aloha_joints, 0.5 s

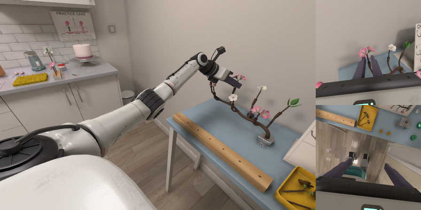R joints 154 37 -105 101 -36 105 -115, 299 -160 347, 0 0 -100, 0 -100 0, 128. L joints 75 22 -25 40 67 -59 -29, 814 259 188, 75 -46 -48, -45 -88 14, 20. Torso joints 306. Base. Camera 128 68 446, 55 64 -54, 76 -65 0
[1.307, 0.391, -0.429, 0.695, 1.165, -1.031, -0.501, 0.16, 2.695, 0.647, -1.839, 1.768, -0.620, 1.835, -2.014, 1.00, 0.306, 0.000, 0.000, 0.000]

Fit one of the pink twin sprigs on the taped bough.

[1.299, 0.406, -0.428, 0.731, 1.163, -1.044, -0.480, 0.16, 2.695, 0.647, -1.839, 1.768, -0.619, 1.835, -2.013, 1.00, 0.306, 0.000, 0.000, 0.000]
